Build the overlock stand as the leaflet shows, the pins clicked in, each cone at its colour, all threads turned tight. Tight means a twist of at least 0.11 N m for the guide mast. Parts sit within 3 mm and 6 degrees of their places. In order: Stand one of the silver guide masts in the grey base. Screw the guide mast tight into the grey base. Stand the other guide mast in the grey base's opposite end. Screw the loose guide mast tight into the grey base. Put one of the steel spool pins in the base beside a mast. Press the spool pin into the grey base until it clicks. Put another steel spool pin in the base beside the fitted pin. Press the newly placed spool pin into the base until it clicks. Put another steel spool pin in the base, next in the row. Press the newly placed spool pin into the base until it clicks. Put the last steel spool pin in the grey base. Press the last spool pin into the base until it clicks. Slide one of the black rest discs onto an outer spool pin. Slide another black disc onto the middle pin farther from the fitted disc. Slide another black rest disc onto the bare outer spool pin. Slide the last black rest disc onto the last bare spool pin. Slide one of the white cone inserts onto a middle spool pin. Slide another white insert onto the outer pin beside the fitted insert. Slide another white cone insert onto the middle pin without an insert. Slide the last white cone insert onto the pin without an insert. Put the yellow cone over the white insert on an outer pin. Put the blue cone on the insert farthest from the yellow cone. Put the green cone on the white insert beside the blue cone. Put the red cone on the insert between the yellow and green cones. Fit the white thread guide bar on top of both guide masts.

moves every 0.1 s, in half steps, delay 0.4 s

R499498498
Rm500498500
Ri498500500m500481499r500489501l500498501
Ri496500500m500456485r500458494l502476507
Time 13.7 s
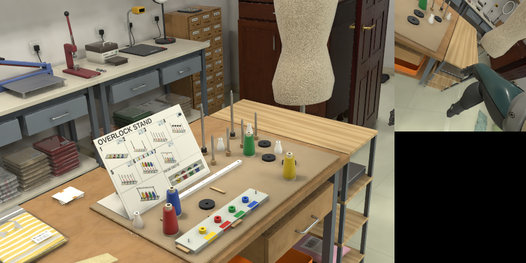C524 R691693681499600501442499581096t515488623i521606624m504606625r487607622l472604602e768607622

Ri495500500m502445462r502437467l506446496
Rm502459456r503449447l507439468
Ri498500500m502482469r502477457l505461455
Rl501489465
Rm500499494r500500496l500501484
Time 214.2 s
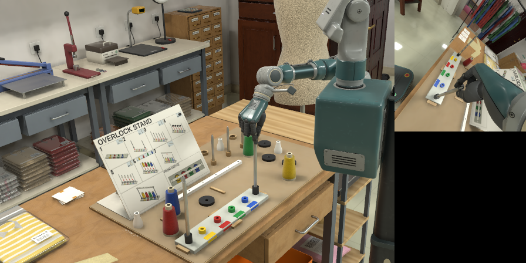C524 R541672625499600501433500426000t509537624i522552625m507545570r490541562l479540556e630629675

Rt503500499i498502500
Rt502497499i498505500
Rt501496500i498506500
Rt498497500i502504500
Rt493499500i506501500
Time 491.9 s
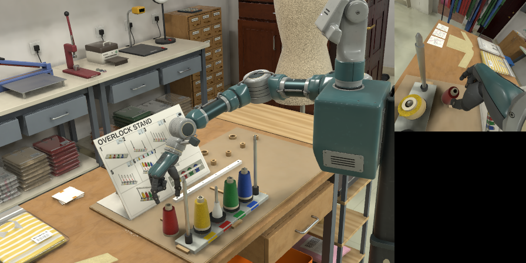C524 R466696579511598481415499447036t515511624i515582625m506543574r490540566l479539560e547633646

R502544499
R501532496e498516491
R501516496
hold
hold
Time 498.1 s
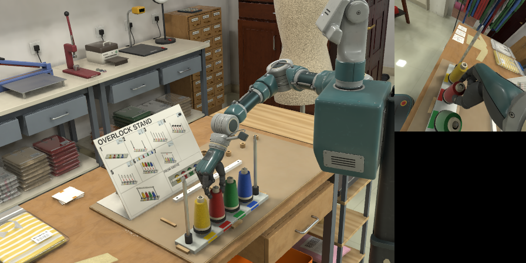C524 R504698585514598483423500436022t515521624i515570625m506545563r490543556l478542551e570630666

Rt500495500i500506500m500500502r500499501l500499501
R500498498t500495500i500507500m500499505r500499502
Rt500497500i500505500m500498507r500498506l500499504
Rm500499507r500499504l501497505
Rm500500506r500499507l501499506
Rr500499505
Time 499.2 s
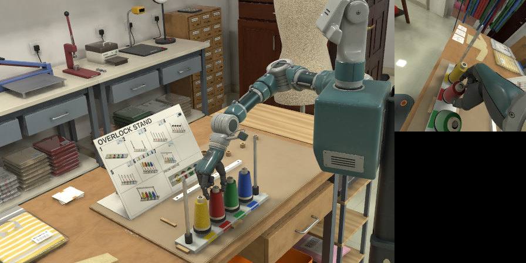C524 R504698585514598484423501436032t515514624i514579625m506544573r490540565l479540558e570630666

R486436550503528503500t500497500e535456518
R488456567505534503500
R490476576505538503500
R493490574505538503500
R494500570506538501500
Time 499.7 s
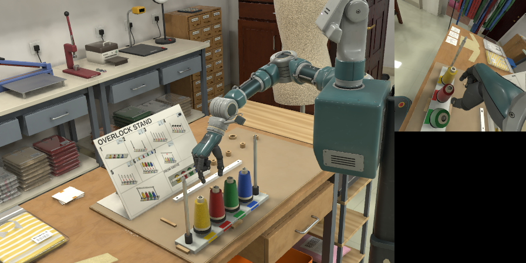C524 R502684591512598483418500443034t515513624i514581625m506543574r490540566l478539560e573623668

R495506567506540501500
R495510565508540502500
R497512563508538502500
R500514562508538502500e519502505
R500518562506540499500
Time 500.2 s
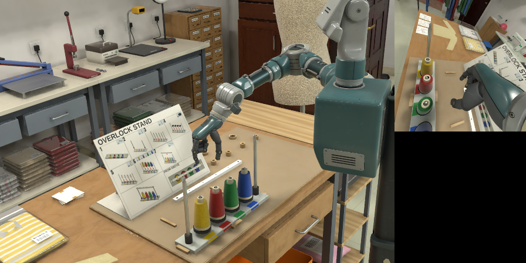C524 R499680611504599485403500475036t515511624i514582625m506543574r490540566l478539560e585618673

R500520560506540499500
R500522560506538499500
R502526560508538500500
R502530560509538498500
R504534561507538497500
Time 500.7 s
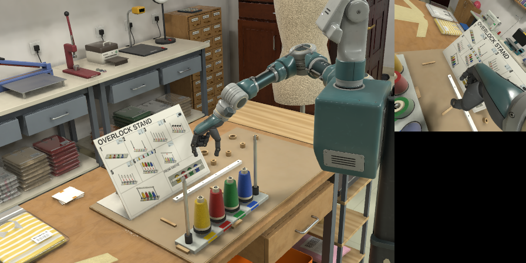C524 R498684629499599490401500511036t515511624i514582625m506543574r490540566l478539560e591619675

R504540561507538497500e498516500
R506548563507540497500e494516499
R506554561507538497500e492518498
R507552549505530497500
R507544532502520499500
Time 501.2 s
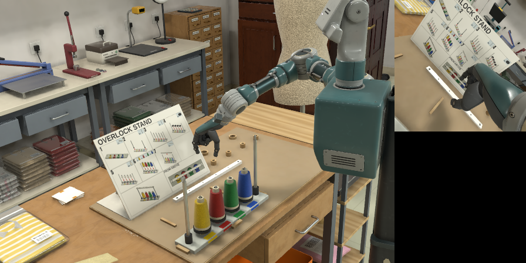C524 R498691644497600496409499542036t515511624i514582625m506543574r490540566l478539560e593623675

R503526513502510499500
R502508500
hold
hold
hold
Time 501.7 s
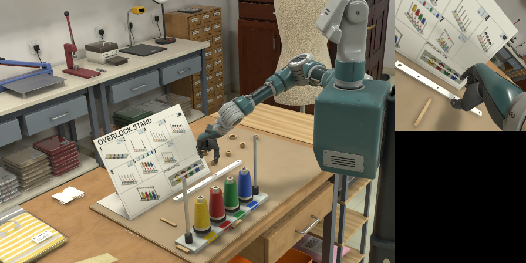C524 R500705659499600500426499567036t515511624i514582625m506543574r490540566l478539560e591628674

Rt500498500i501504500m500500504
Rt500491501i504512501m499505523
Rt500483500i505516501m498523542
Rt501480498i506519498m499555544
Ri506512498m500556527
Rt500492498m502537507
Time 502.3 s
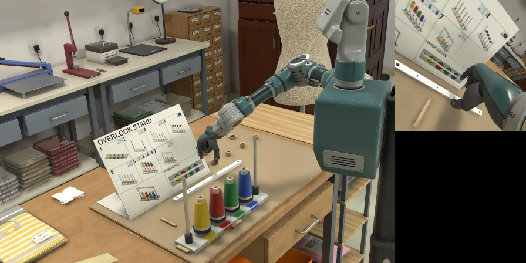C524 R500705659499600501426499567039t515510625i515584626m506543577r490540566l478539560e590629674

Rm502516499
Rm501506500
hold
hold
hold
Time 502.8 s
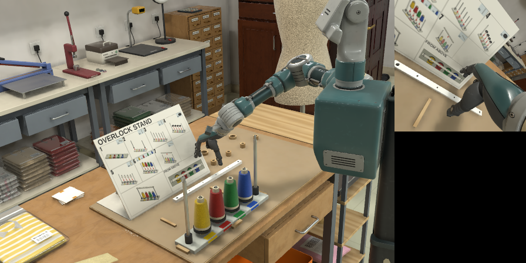C524 R500705659499600501426499567096t515488623i523605624m505602625r490540566l478539560e590629674

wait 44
R500500498t500507502i500495502m500498500
R500502498t500513502i500490501m500492500
R500506498t500517502i500486501m500488500
R501506496t500512500i500489500m500489500
R501506496t500509500i500490500m500489500
R503508497t500510500i500489500m500488500
R502508499t500513500i500490500m500488500
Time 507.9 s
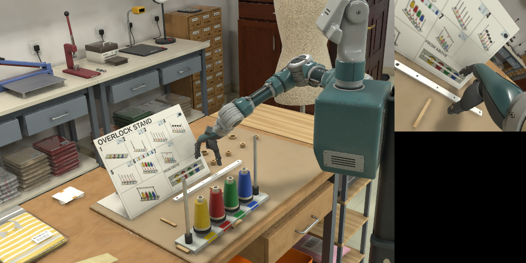C524 R500706659499600501426499567088t515497625i524598626m506601626r490540566l478539560e590629674

R500508498t500511500i500490500m500488500
R500508498t500509500i500490500m500488500
R501510496t500500499i500498499m500498499
R501512496t501507499i500495499m500496499r500500498l500500499
R501512496t500502500i500497500m500496500r500499500l501500500
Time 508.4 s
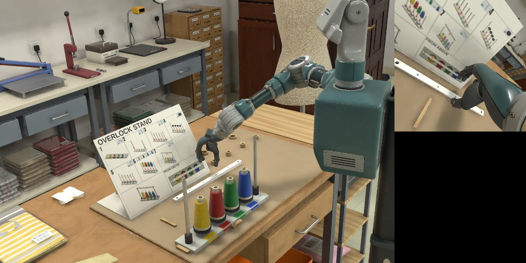C524 R500708660499600501426499568051t515515625i524581626m506583626r490540566l478539560e590630674

R500512498t500505500i500496500m500496500r500500499
R500512498t500499500i500499500m500499500r500500501l500500501
R502512499t500499500m500499500
R502510499
R501506496
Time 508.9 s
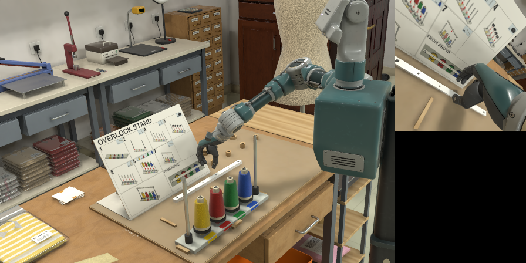C524 R500711659499600500426499567034t515523624i524572625m506573625r490540566l479539559e589632674

hold
hold
hold
R500510498500500502500
R500524498
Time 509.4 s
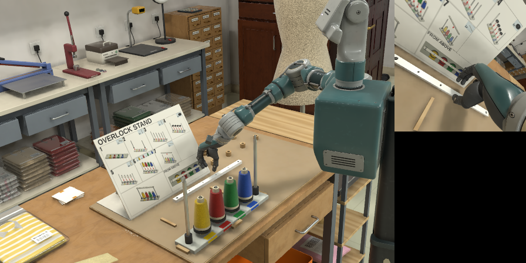C524 R500714659499600500426499567034t515522624i524571625m506571625r490540566l478539560e589633673

R500540498e489518493
R499550498e487518493
R500546498
R502532499
R503514497
R501504496
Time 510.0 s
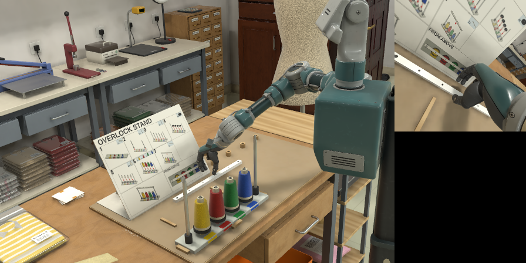C524 R499719659499600500426499567034t515522624i524571625m506571625r490540566l478539560e588636673

hold
Rt500503500i500498500m500498500
Rt500505500i500496500m500495500
hold
Rt500506500i500496500m500495500
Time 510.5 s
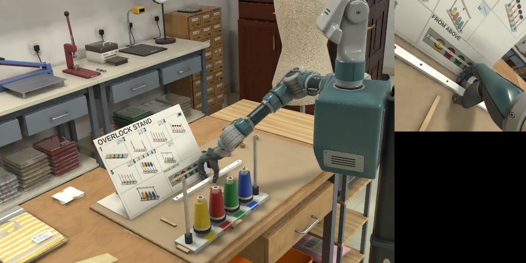C524 R499727659498600500426499568034t515522624i524571625m506571625r490540566l478539560e586639672

Rt500505500i500496500m500495500
Rt500506500i500496500m500495500
Rt500507499i500496500m500495500
Rt500507499i500496500m500495500
Rt500507499i500496500m500501500
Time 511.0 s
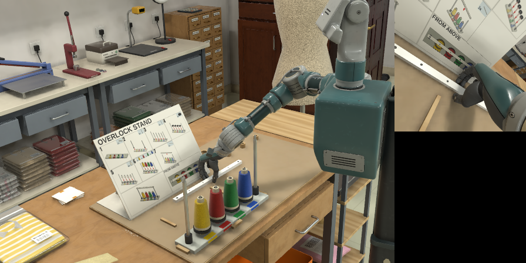C524 R499726659499600500426499567027t515525625i524567625m506566625r490540566l478539560e586639672

Rt500501500i500496500
Ri500499500m500499499
Rt501509497i499497498m500494498r500500499l501500499
Rt502517495i499493498m500490497r500500497l501500497
Rt502523492i498490497m500489496
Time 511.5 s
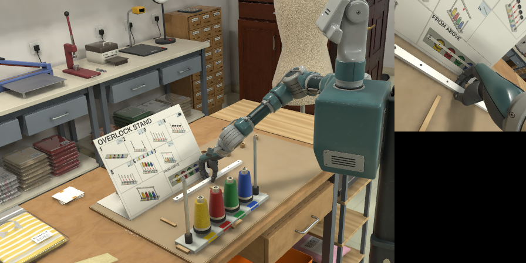C524 R499726659499600500426499567016t515530625i524561625m506561626r490540566l478539560e586639671

Rr500500497l501500497
Rr500500497l500500498
Rr500500497l500500498
Rr500500497l500500498
hold
R500496498i499490496m499489495r500501497l500501498
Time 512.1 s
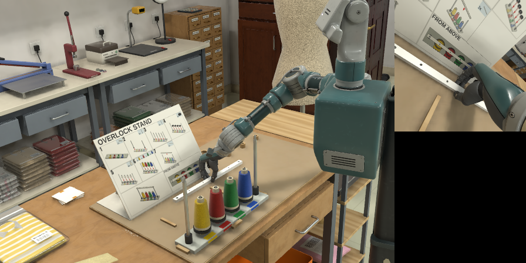C524 R499727659498600500426499567013t515532624i523560625m507559625r490540563l479539557e586639671

R500482498
R501464496l500501498
R501442486i498491497r499501498l500501498
R505426472e506464508
R509414453e504458507
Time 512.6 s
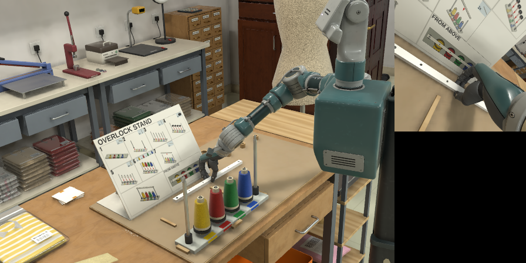C524 R499726659499600500426499567012t515532624i524559625m507559625r491540559l479540553e586639672

R510410439r500502499
R511410429
R512414423
R513418419e477466494
R514420417e469464491
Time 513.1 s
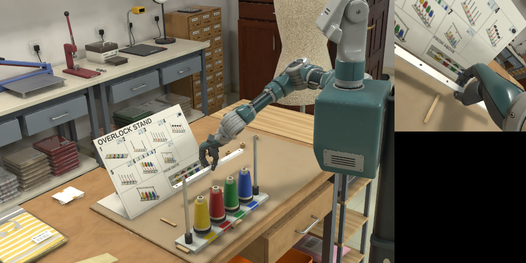C524 R501709653498600500426498567012t515532624i523560625m507559625r490541556l478541551e588632673

R514422415500498500500
R514424413
R517428410e450464476
R515428409e445460471
R516430407e442462466
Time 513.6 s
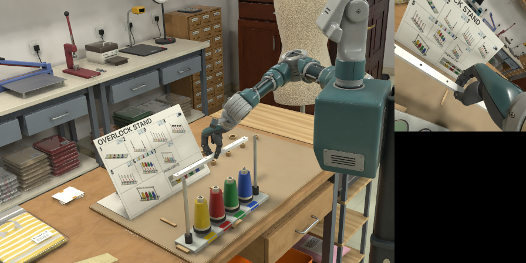C524 R504686632498600500426498567012t515532624i523560625m507559625r490543556l478541551e583623672

R518436406e440462459
R517448411
R515462421e449460455
R513478437e462456460
R511492455e474470471
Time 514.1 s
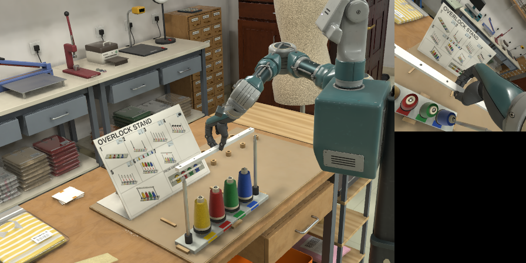C524 R508668609497600500426498567012t515532624i523560625m507559625r490543556l478541551e570614665

R506500475
hold
hold
hold
R501500496500498500500
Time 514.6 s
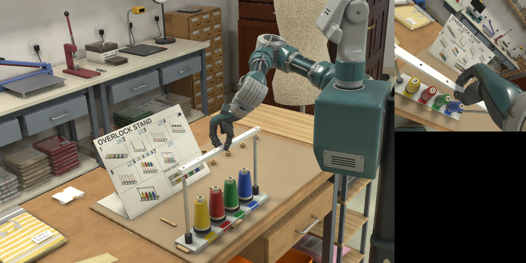C524 R512661593498600500426498567012t515532624i523560625m507559625r490543556l478541551e557604654

hold
R499502498
R499504498500498500500
R500504498
R501502496
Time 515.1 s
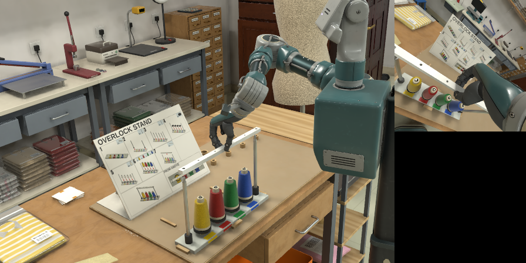C524 R512662592498600500425498566012t515532624i523560625m507559625r490543556l478541551e557604654

R501502496
R501500496
hold
hold
hold
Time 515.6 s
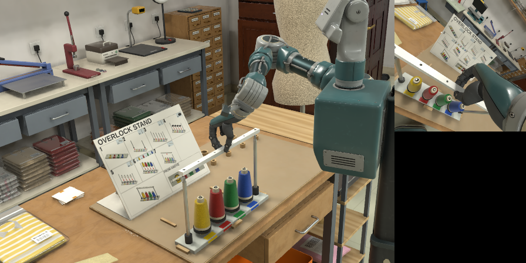C524 R511662592498600500424499566012t515532624i523560625m507559625r490543556l478541551e557605654

R500502498
R502504499
R502506499
R501506496
R501506496t503521493i499491497m498488495
R501506496
R500506498
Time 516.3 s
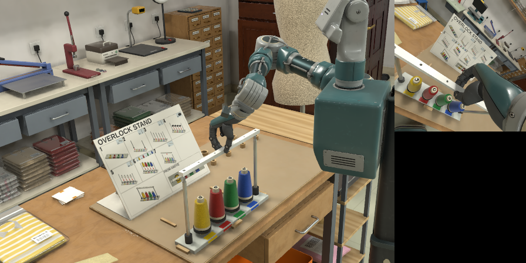C524 R511663593498600500424499566012t515532624i523560625m507559625r490543556l478541551e557605654

R500504498
R503504497
R503506497
R503508497
R503510497
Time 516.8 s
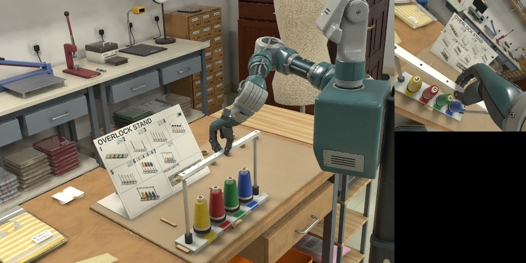C524 R511665593498600500424499565012t515532624i524560625m506559625r490543556l478541551e556606654

R500496498
hold
hold
hold
hold
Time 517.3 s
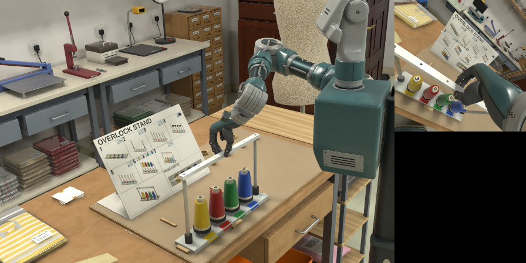C524 R511667593498600500424498565012t515532624i524560625m506559625r490543556l478541551e556607654

hold
R503494497
R503490497
R503486497
R500488498
R500492498
Rt502520493m500488494
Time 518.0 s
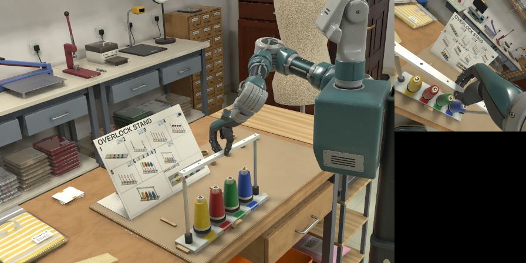C524 R511665593498600500424499565012t515532624i524560625m506559626r490543556l478541551e556607654

hold
hold
hold
hold
R501498496502500499500
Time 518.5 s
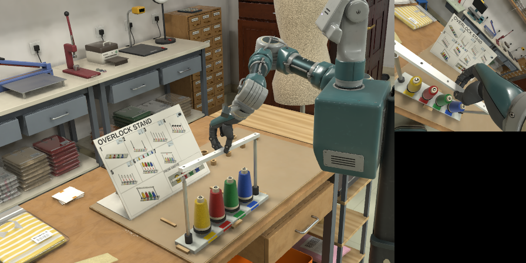C524 R511663593498600500424499566012t515532624i524560625m506559626r490543556l478541551e557606654

hold
R501500496502500499500
R501500496503500497500
R501498496503500497500e497488493
R501498496502500499500e498480489
R501500496502500499500e500478492
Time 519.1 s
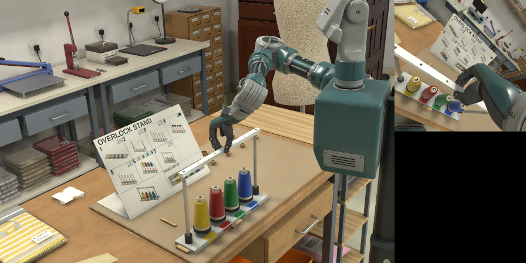C524 R511663593499600501424498566012t515532624i524560625m507559625r490543556l478541551e556605654

R501498496505500497500e498480491
R501498496e496484489
R499498496502500499500e497494495
R501500496502500499500
R501500496
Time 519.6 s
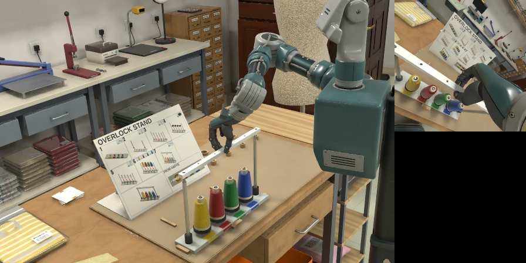C524 R511663593501600503424499566012t515532624i524560625m507559625r490543556l478541551e555602652

R501500496502500499500
hold
hold
hold
hold
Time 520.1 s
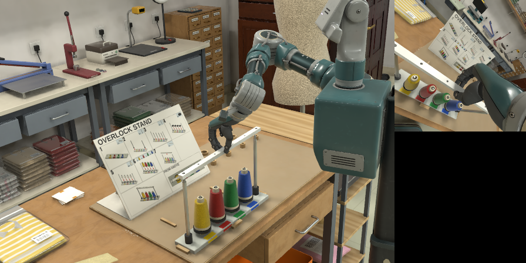C524 R511663592503600505424498566012t515532624i524560625m507559625r490543556l478541551e554600650

hold
R502498499498498501500
hold
R502500499498500501500
R501500496498500501500
R501500496497498503500t501520493i499492497m498488493
hold
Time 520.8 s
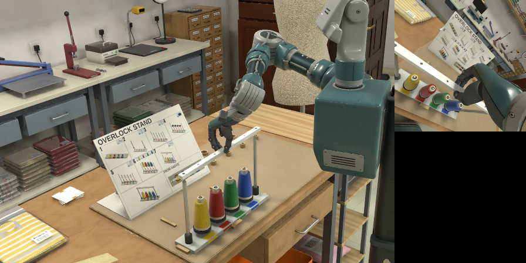C524 R511663592503600506424498565012t515532624i524560625m507559625r490543556l478541551e555600650

R502498499
R500498498500500502500
Rm500489495
hold
hold
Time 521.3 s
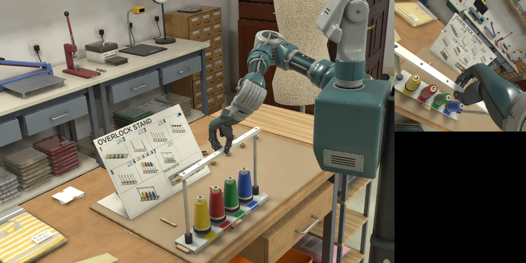C524 R511663593501600503423498564012t515532624i524560625m505559625r490543556l478541551e556601652

hold
R503500497498500500500
hold
R500498498498498501500
R500498498
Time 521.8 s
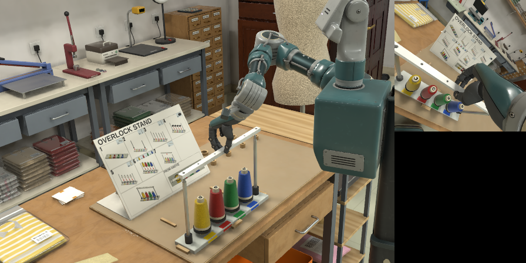C524 R511663593500600503423498564012t515532624i524560625m505559625r490543556l478541551e556601652

R501500496500498502500
R501500496500498502500
R501498496498500501500
R502498499498500501500
hold
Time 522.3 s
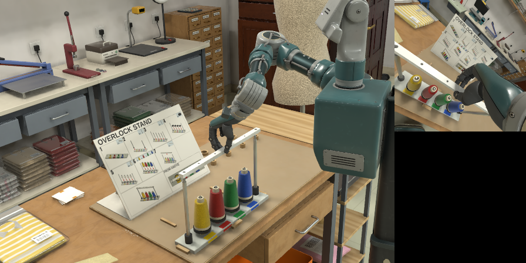C524 R511663593499600501423499564012t515532624i524560625m505559625r490543556l478541551e557601653

hold
Rt500520493i498492497
hold
hold
R501500496
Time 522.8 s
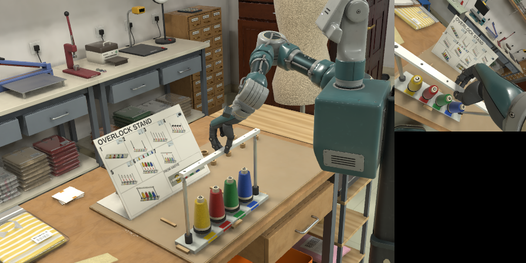C524 R512663593498600500422499563012t515532624i524560625m505559625r490543556l478541551e558602654

R499500496
R499502496
hold
R501502496
R501504496
R501506496
R500506498
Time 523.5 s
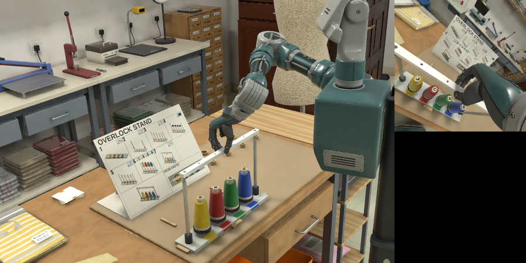C524 R511664593498600500422499563012t515532624i524560625m505559625r490543556l478541551e557602654

R502504499
R502504499
R501506496
R501508496
R501510496
